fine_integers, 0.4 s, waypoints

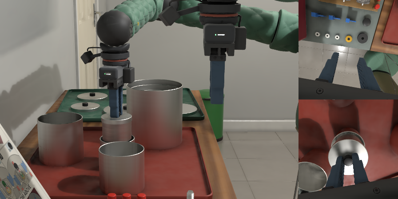R 685 272 151, 0 0 -100, -17 -98 0, 17. L 451 636 287, 0 0 -100, 1 -100 0, 38. Base. Camera 486 1470 479, 9 -97 -24, -100 -9 0
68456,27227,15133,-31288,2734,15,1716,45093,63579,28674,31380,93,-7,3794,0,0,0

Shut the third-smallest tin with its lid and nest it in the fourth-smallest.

68538,27220,9941,-31281,2736,8,0,45096,63598,28671,31373,95,-7,3793,-2,-1,2
